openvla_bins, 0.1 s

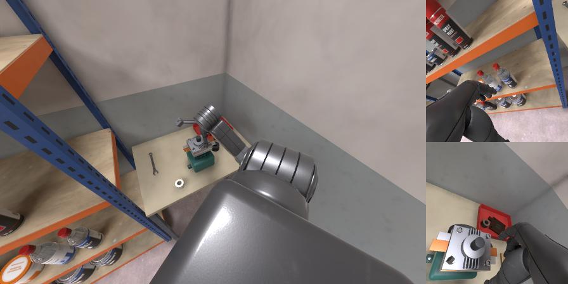R -34 -26 679, 3 67 74, -7 -74 67, 64, tips 15 -7 124, 15 100 125, 6 43 74, -10 41 66, -21 39 60. L -394 439 376, 0 67 74, 80 44 -40, 96, tips 15 12 123, 21 -106 124, 4 -106 125, -13 -107 122, -28 -104 102. Base. Head -58 47. Camera 717, 0 -68 -74

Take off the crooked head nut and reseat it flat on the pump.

122 129 126 130 131 125 130 128 130 128 128 125 128 128 128 128 128 128 128 128 128 128 128 128 128 128 128 128 255 128 128 128 128 128 128 128 128 128 128 128 128 128 128 128 128 128 128 128 128
